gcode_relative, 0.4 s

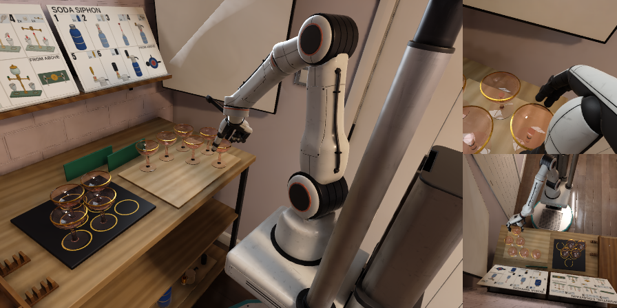R 572 -249 123, 36 6 -93, 15 -99 0, 99, tips 21 6 177, 34 126 178, 9 127 178, -14 57 93, -30 56 84. Base. Camera -103 612 699, 51 -70 -50, -77 -63 11

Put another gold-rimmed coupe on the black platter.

G91 G1 X-0.1 Y-0.2 Z-7.9 A0.0 B0.0 C0.0 S83.3
M100 (thumb) 0.1 5.9 0.0
M100 (index) 0.0 -6.1 0.0
M100 (middle) -0.1 -6.0 0.0
